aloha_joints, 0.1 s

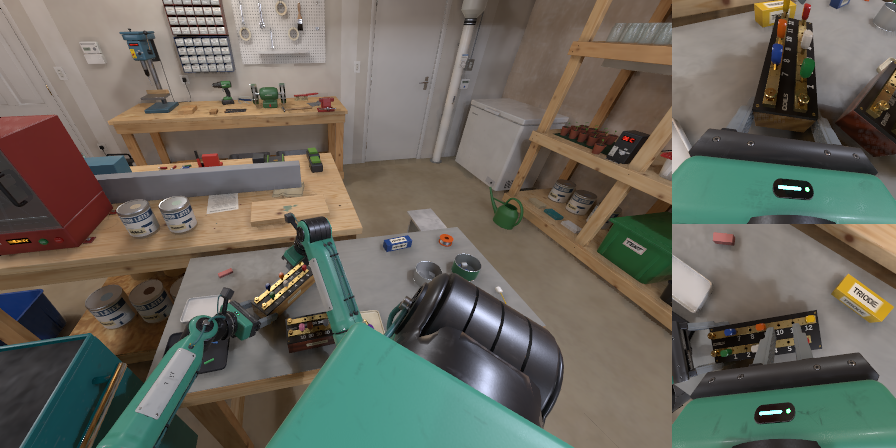R joints 14 9 30 110 14 -98 157, 555 -486 118, 49 -3 -87, -5 -100 1, 25. L joints 49 -15 -75 42 -78 37 -72, 561 -347 27, -4 -87 -50, -100 5 -1, 75. Torso joints 782. Camera 105 -75 727, 45 -66 -61, -82 -57 0
[0.851, -0.264, -1.309, 0.730, -1.361, 0.638, -1.253, 0.68, 0.236, 0.150, 0.517, 1.913, 0.239, -1.719, 2.745, 0.23, 0.782]

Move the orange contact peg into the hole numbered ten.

[0.851, -0.261, -1.313, 0.739, -1.368, 0.628, -1.249, 0.50, 0.270, 0.078, 0.498, 1.912, 0.158, -1.715, 2.732, 0.23, 0.781]
